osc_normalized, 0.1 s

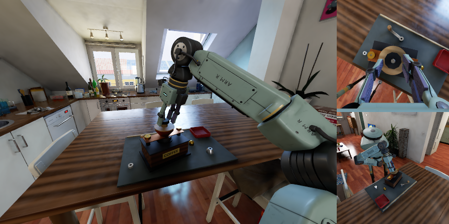R 648 123 179, 21 31 -93, 83 -56 0, 49. Base. Head 13 19. Camera 247 21 353, 92 21 -32, 22 -97 0

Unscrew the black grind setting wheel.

[-0.008, 0.015, 0.000, -0.008, -0.002, -0.334, 0.18, 0.000, 0.000, 0.000, 0.000, 0.000]
